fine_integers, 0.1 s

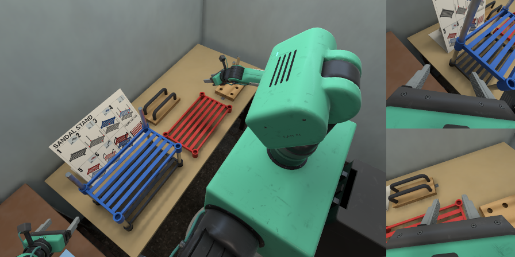R 546 -539 222, 77 -13 -62, -18 -98 -1, 50. L 573 405 233, 46 -60 -65, -78 -62 1, 90. Base. Camera 83 291 1074, 33 -47 -82, -82 -57 0
54560,-53919,22197,27529,-2483,13368,4971,57285,40504,23286,23057,-11085,10490,8955,0,0,0

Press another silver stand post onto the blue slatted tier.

53634,-59165,20908,26956,-3658,13059,4971,57295,40523,23273,23062,-11084,10485,8955,-11,10,4
